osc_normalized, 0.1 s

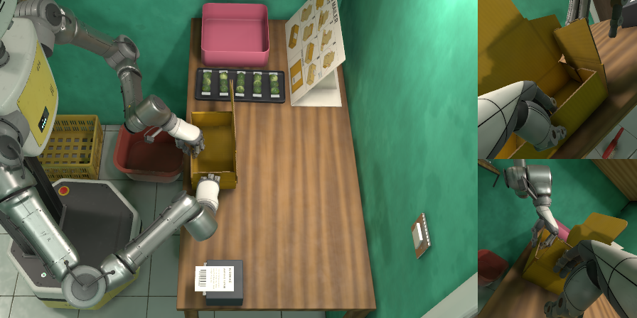R 588 -120 899, 4 32 -95, 8 94 33, 52, tips 13 17 134, 25 87 136, 6 84 136, -11 85 131. L 526 69 846, 9 -1 -100, -99 14 -9, 0, tips 17 -42 133, 26 -57 135, 7 -53 134, -11 -51 130. Base. Camera 668 -899 2418, 1 52 -85, 100 4 4

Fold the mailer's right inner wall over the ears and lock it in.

[0.019, 0.017, 0.006, 0.006, -0.006, 0.027, 0.32, 0.003, 0.017, 0.000, 0.000, -0.022, 0.000, 0.000, -0.022, 0.000, 0.000, -0.021, 0.000, 0.000, 0.000, 0.000, 0.000, 0.000, 0.000, 0.99, 0.000, 0.000, 0.000, 0.003, -0.016, 0.004, 0.000, 0.000, 0.000, 0.000, 0.000, 0.000, 0.000, 0.000, 0.000]
